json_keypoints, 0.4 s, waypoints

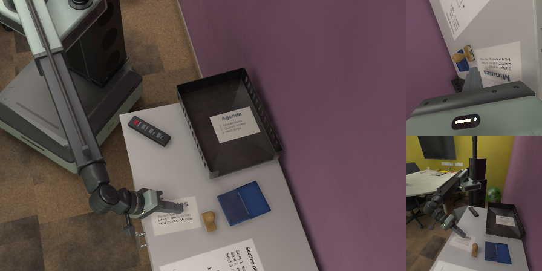R 411 887 62, -53 60 -60, 39 -45 -80, 0. Camera 885 1169 1579, -42 -20 -88, -53 85 6
{"arm": {"points": [474.0, 814.2, 134.0, 406.7, 891.2, 70.5, 414.5, 882.2, 54.4]}}

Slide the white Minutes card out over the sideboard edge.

{"arm": {"points": [475.0, 813.0, 107.6, 407.4, 890.4, 44.8, 415.2, 881.5, 28.7]}}
